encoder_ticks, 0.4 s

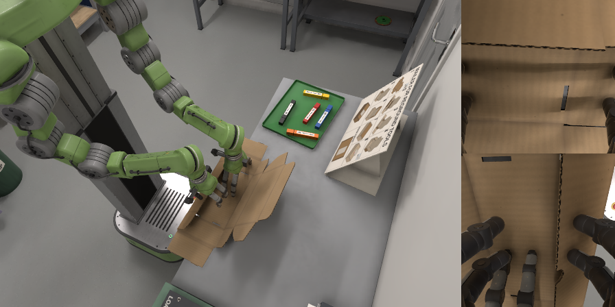R joints -19 -21 51 75 141 118 -19, 449 -62 855, 13 7 -99, -99 3 -13, 61, tips 18 -38 147, 18 40 147, -18 37 146, -18 -37 147. L joints -18 2 27 71 43 -123 -29, 485 68 814, 1 0 -100, 0 100 0, 126, tips 18 75 147, 18 -75 146, -18 -74 146, -18 74 147. Torso joints 759. Base. Camera 816 -459 1900, -31 47 -83, 90 44 -9
1828,1804,2630,2898,3656,3394,1834,61,18,-38,147,18,40,147,-18,37,146,-18,-37,147,1846,2066,2356,2860,2533,643,1715,126,18,75,147,18,-75,146,-18,-74,146,-18,74,147,759,0,0,2048

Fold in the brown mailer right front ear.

1824,1690,2655,2999,3647,3405,1831,53,18,-38,147,18,31,147,-18,33,146,-18,-37,147,1848,2067,2342,2857,2524,665,1694,119,17,67,149,18,-71,148,-18,-71,147,-18,69,148,758,0,0,2048
